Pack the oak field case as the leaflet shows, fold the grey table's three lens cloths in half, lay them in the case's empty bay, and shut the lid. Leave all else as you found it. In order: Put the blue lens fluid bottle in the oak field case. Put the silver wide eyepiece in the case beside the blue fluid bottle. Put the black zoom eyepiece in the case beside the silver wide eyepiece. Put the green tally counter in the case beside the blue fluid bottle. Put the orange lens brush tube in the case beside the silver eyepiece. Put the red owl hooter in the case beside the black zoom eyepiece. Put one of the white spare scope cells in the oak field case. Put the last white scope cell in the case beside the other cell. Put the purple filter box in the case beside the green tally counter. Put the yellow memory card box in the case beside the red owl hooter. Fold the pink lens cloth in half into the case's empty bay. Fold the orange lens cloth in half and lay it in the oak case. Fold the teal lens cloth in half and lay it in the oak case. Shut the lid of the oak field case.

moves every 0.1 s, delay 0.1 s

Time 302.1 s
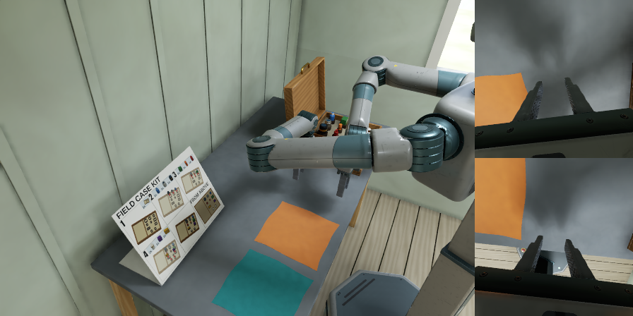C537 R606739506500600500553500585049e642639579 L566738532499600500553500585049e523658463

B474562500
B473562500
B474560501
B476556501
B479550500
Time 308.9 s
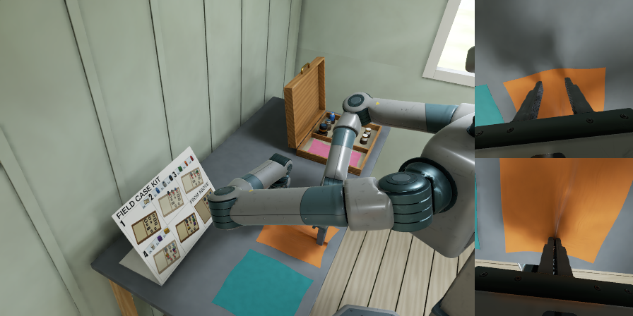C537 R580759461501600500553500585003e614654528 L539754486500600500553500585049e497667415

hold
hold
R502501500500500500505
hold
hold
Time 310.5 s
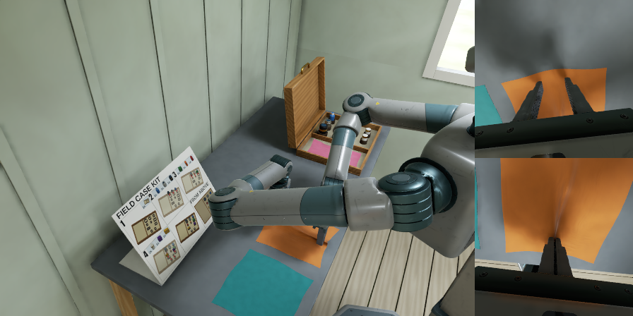C537 R580759461500600500553500585002e614654528 L539756487500600500553500585049e497668415

L502508501
L502506501
L502504500
L502503500
hold
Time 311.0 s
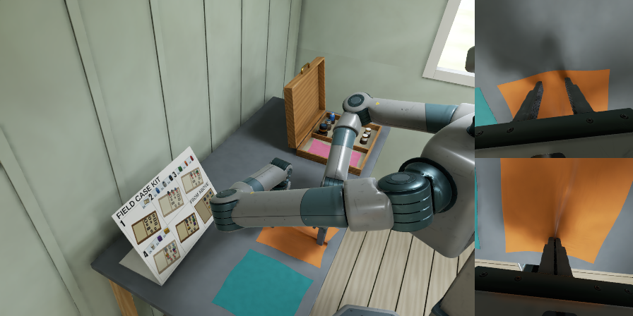C537 R580759461500600500553500585002e614654528 L539759487500600500553500585049e498670416

L502501500500500500496
hold
hold
hold
L502501500500500500495
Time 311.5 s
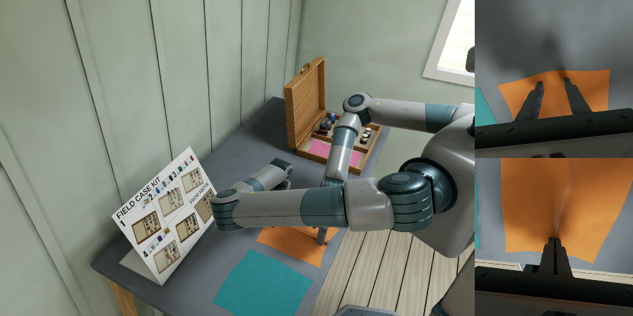C537 R580759460500600500553500585002e614654528 L539759487500600500553500585045e498670416

Le500498503
L502501499500500500496
hold
L502501499
hold
L502501499500500500495
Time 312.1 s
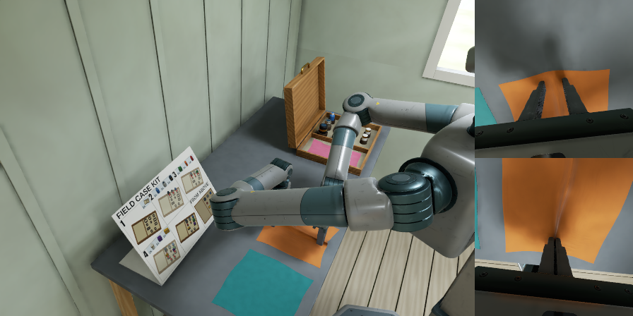C537 R580759461500600500553500585002e614654528 L539759487500600500553500585037e498669416

hold
L502501500500500500496
hold
L502501500500500499495
hold
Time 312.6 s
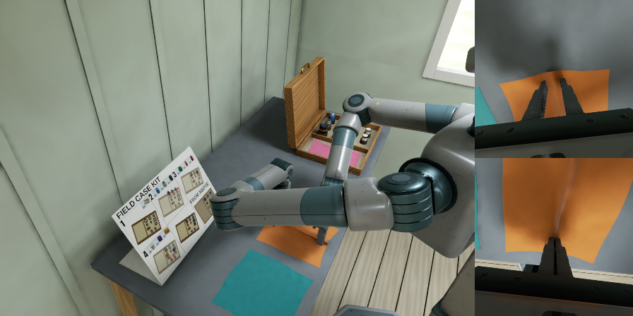C537 R580759461500600500553500585002e614654528 L539759487499600500553500585029e498669417

hold
hold
L501501499500500500496
hold
L502501500500500500495
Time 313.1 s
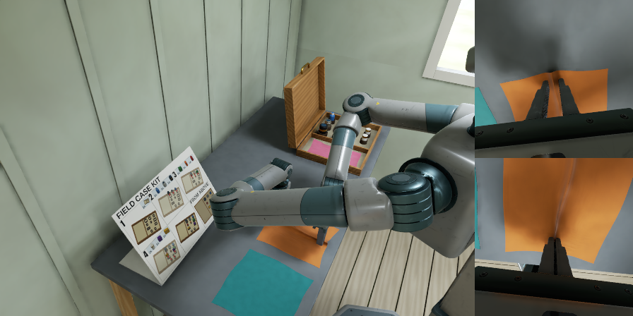C537 R580759460500600500553500585002e614654528 L539759487500600500553500585021e498669416

hold
L502501500500500500496
hold
L502501499500500500496
hold
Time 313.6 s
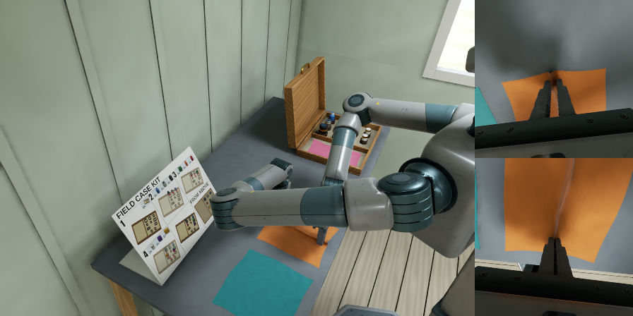C537 R580759461500600500553500585002e614654528 L539759487500600500553500585013e498669416

L501501499500500500497
hold
L501501500500500500497
hold
hold
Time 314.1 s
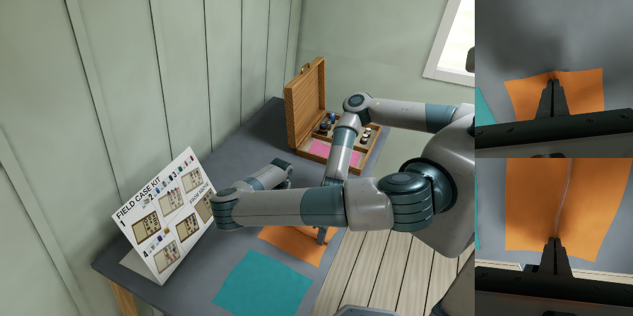C537 R580759461500600500553500585002e614654528 L539759487500600500553500585002e498669416

hold
hold
L501501500500500500505
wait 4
R502499500 L501499499
R502496500 L501496499
R502492500 L501492500
R501487500 L502486500
R501482500 L502481500500501500500
R501478500501501500500 L501478500
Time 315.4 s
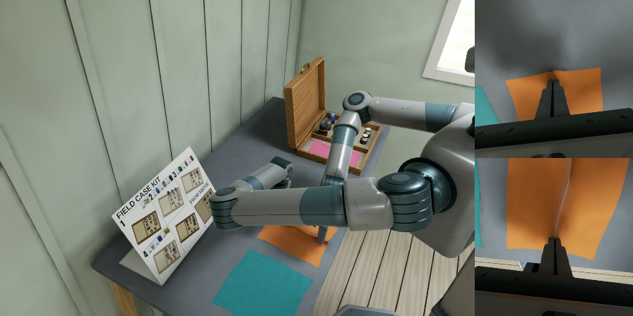C537 R580757461500600500553500585002e614653529 L540757487500600500553500585002e498668416

R501476500 L501475500
R501474500 L501474499
R501474499 L501473500
R502473500 L501473499
R502473499 L502473500499501500500
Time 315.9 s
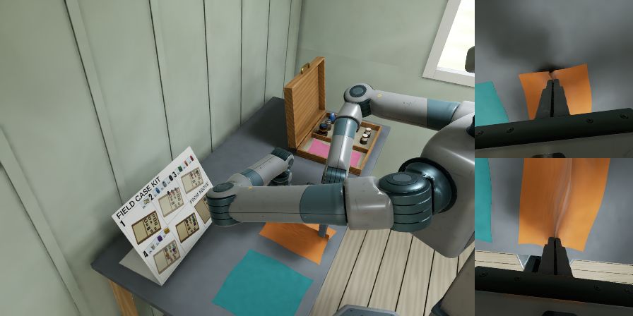C537 R580747461500600501554500584002e613646530 L539747487500600500554500584002e496664416

R502473500 L501473500e497484504
R501473499500501500500 L501473500e497484504
R501474500 L501474500e497484503
R501477499 L502476500
R501480500 L502479499
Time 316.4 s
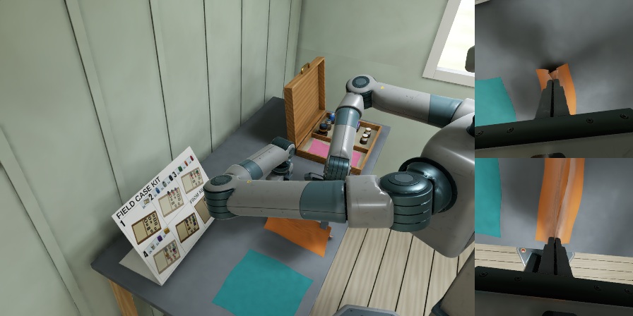C537 R580736461500600501555500584002e614638531 L539736487500600500555500584002e494658416

R502484499 L502484500
R501488500 L502488500
R502494501 L502494501
R503499503 L502498503
R505503506e505500505 L504502506
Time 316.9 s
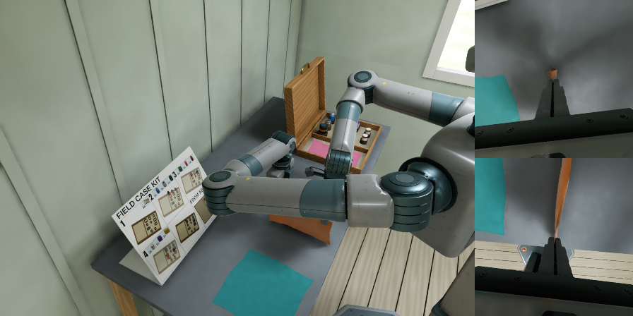C537 R580731461500600501555499584002e614634532 L540731487500600500555500584002e494654417

R507505510e508501508 L506505510
R509508514e511501511 L509508513
R510510517 L510510516
R511512518 L511512518
R512514519 L511513519
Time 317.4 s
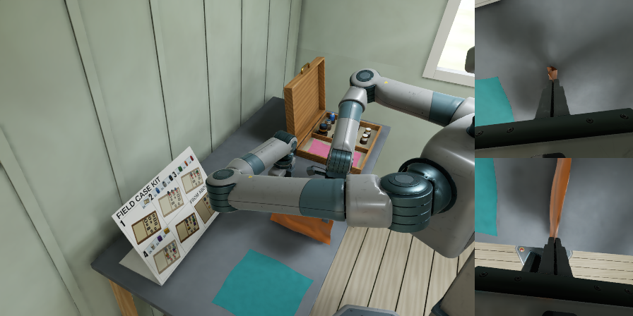C537 R582734466500600501555500584002e617634535 L542734492500600499555500584002e495656421

R512515519 L511514518
R511515518 L511515518
R511515518 L511515518
R511516518 L511516518
R510516518 L511517517
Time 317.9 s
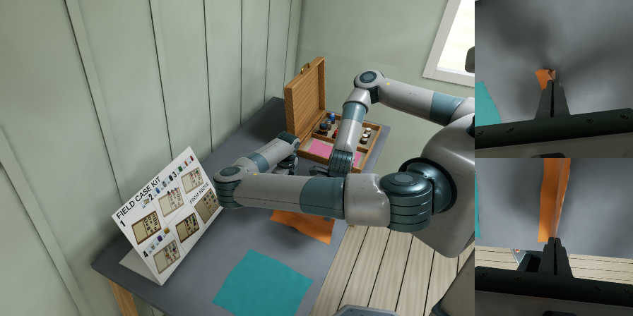C537 R587740473500600500555500584002e623638540 L546740500500600499555500584002e500661429

R510518517 L510518516
R510518516 L510518516
R510518516500499500500 L509518516e512508516
R509518516 L509518515501499501500
R508518515 L508518514
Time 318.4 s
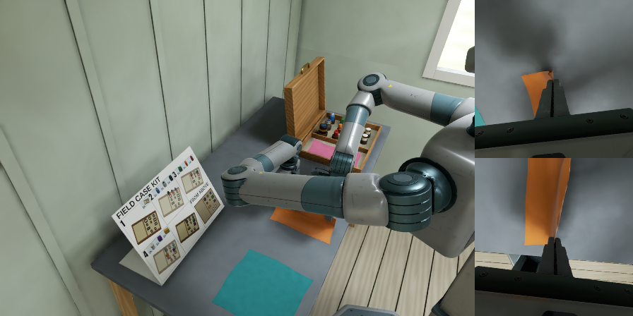C537 R590748481500600500554499584002e629642544 L550748506500600499555500584002e505665436

R508518514 L508517513
R508516513 L506516512
R506514511 L506513510
R506511508 L505511508
R504508506 L504508505
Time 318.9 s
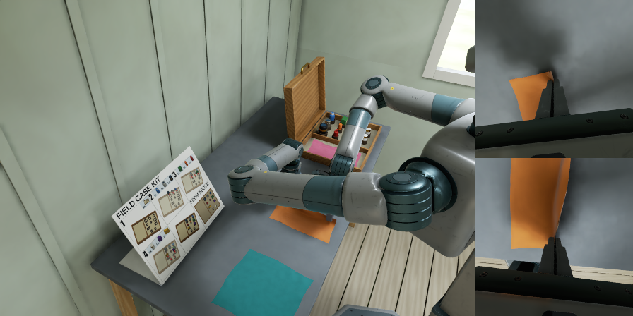C537 R593755486500600500554500584002e634646547 L552755512500600500554500584002e509669441

R503505504 L503505503
L502502502
hold
hold
hold
R501496499500499500500 L500496499
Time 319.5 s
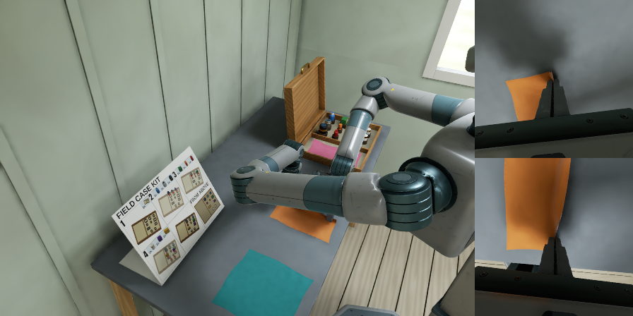C537 R594757488500600500554500584002e636648547 L553757513500600500554500584002e511670442

R500492500 L500492499500499500500
R500486500 L500486500
R500480500 L500480500
R500474500 L499473500
R499469501500499500500 L498468500500499499500
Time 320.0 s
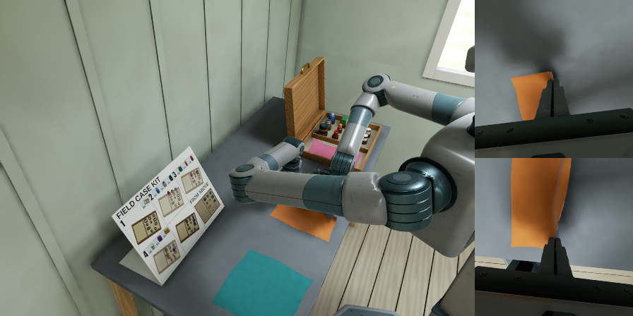C537 R594753488500600500553500585002e636645548 L553753513500600500553500585002e510669442

R499466501e502471503 L498465500e493480502
R499464501 L498464500
R499464501500499500500 L499463500
R500464501 L499464500499499500500
R499468501 L499467500
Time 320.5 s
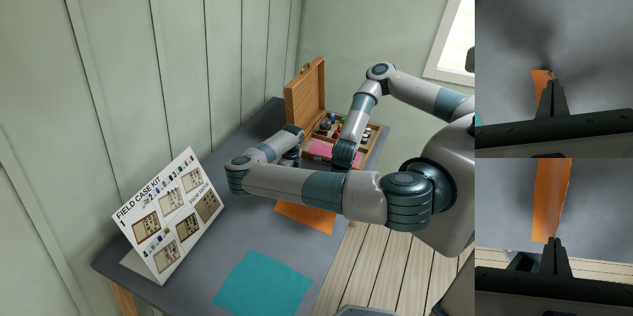C537 R593739488500600500552500585002e637634549 L552739514501600500552500585002e507661442

R500473501 L499472500
R500479500500499500500 L499479500500499500500
R500485500 L499484500
R500491500
L501495499
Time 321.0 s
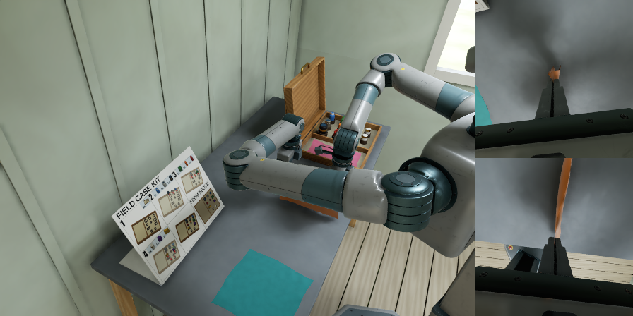C537 R592729489500600500551500586002e638626550 L551729514501600500551500586002e506656442

R501498499
hold
hold
hold
B501499500
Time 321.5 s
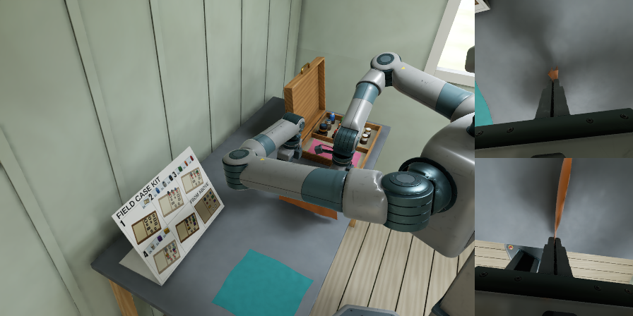C537 R592728489500600500551500586002e638625550 L551729514501600500551500586002e506655442

B503493500
B507483500
B512472500
B516463500
B520454500
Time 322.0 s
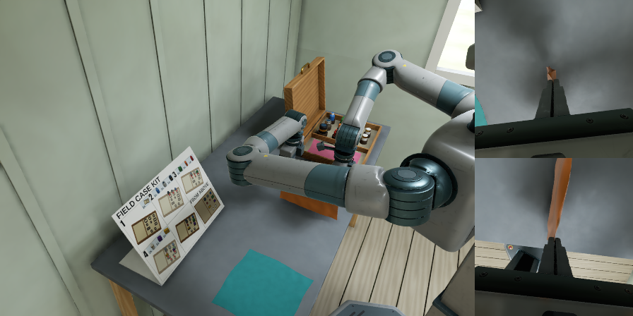C537 R595728494500600501551499586002e642625556 L554728519501600500551499586002e509655448

B523447500
B525442500
B526439500
B527437500
B527437500
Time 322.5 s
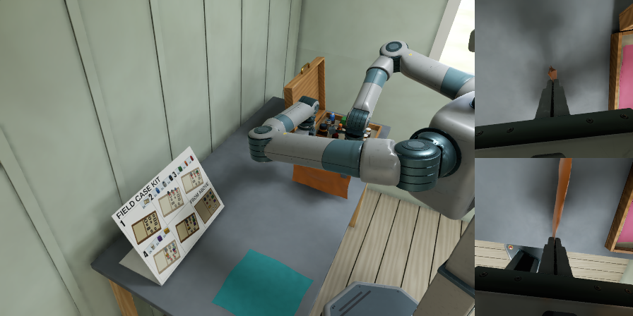C537 R613729524500600500551500586002e657625582 L572729549501600500551500586002e524655474

B527440500
B525444500
B522449500
B518457500
B515466500
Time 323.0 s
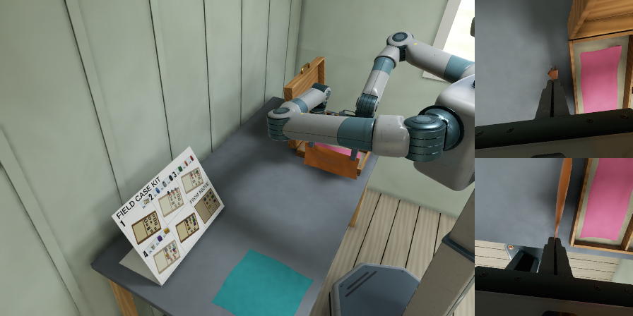C537 R628729550500600500551500586002e674625611 L587729575500600499551500586002e541655503

B511476500
L498499497 B506486501
hold
hold
hold
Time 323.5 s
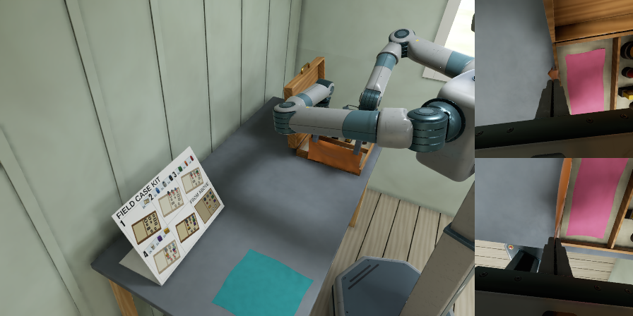C537 R634729561500600500551500586002e680625621 L593729585500600499551500586002e547655513

hold
hold
hold
hold
hold
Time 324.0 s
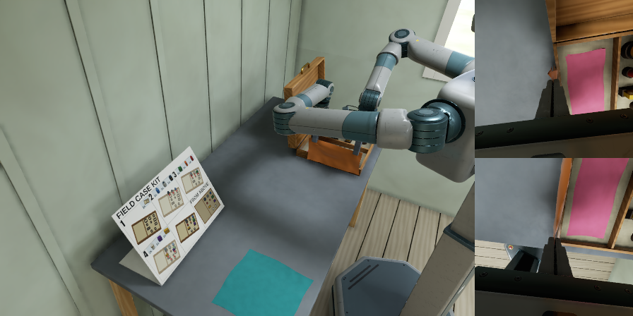C537 R634729560500600500551500586002e680625621 L593729585501600500551500586002e547655513

hold
hold
hold
hold
hold
